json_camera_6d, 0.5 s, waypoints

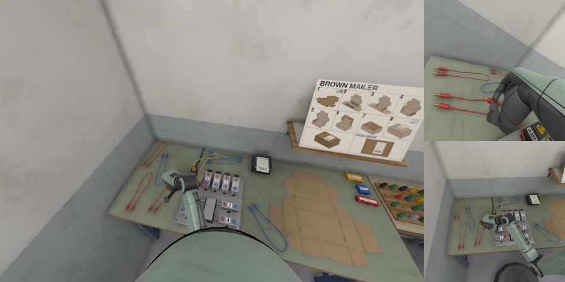R -240 259 850, -20 65 73, -63 -66 41, 0, tips 23 42 129, 25 66 132, 8 55 75, -14 52 66. Base. Head 7 46. Camera 893, 0 -70 -72
{"arm": {"position": [-0.240, 0.259, 0.850], "rotation": [-0.748, 0.375, -0.548, -0.631, -0.656, 0.413], "gripper": 0.000, "thumb": [0.023, 0.042, 0.129], "index": [0.025, 0.066, 0.132], "middle": [0.008, 0.055, 0.075], "ring": [-0.014, 0.052, 0.066]}, "base": [0.000, 0.000, 0.000], "head": [0.115, 0.801]}

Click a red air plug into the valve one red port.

{"arm": {"position": [-0.204, 0.196, 0.848], "rotation": [-0.433, 0.735, -0.521, -0.888, -0.449, 0.103], "gripper": 0.000, "thumb": [0.026, 0.068, 0.113], "index": [0.030, 0.042, 0.114], "middle": [0.008, 0.055, 0.075], "ring": [-0.014, 0.052, 0.067]}, "base": [0.000, 0.000, 0.000], "head": [0.115, 0.802]}
